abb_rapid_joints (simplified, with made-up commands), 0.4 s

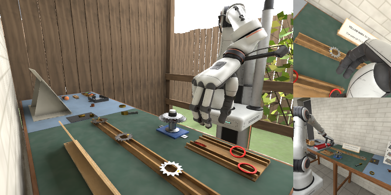R joints -34 9 107 -55 52 59, 597 253 119, 1 -2 -100, 97 -25 1, 46, tips 22 33 176, 33 100 177, 9 101 177, -14 57 93, -31 55 84. Torso joints 459. Base. Camera 1059 499 302, -60 -77 -22, -78 62 -2
MoveAbsJ [-33.8,9.4,106.8,-54.7,52.4,59.1], v10, fine, tool0;
g_MoveTo 45.6;
Set_thumb [21.8,33.5,175.9];
Set_index [33.4,100.1,177.5];
Set_middle [8.8,100.6,176.8];
Set_ring [-14.2,57.2,92.6];
Set_little [-30.6,55.3,83.6];
Set_torso [458.8];
Set_base [0.0,0.0,0.0];

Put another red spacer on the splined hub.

MoveAbsJ [-38.3,18.6,101.9,-53.3,44.3,59.8], v300, fine, tool0;
g_MoveTo 52.0;
Set_thumb [21.6,29.6,176.9];
Set_index [33.3,102.9,177.7];
Set_middle [8.8,103.0,177.8];
Set_ring [-14.3,57.3,93.1];
Set_little [-29.4,55.4,84.2];
Set_base [-0.2,0.0,0.0];
